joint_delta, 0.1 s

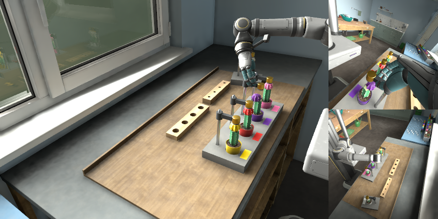R joints 62 73 87 85 -27 96 -62, 408 -15 183, -43 1 -90, -7 100 4, 7, tips 13 29 104, 20 48 105, 6 48 105. Torso joints 537. Base. Camera 149 877 615, 51 -69 -52, -82 -57 -5

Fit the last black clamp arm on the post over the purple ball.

R501505494504495493496493t502519492i499491497m499490495 B500500500
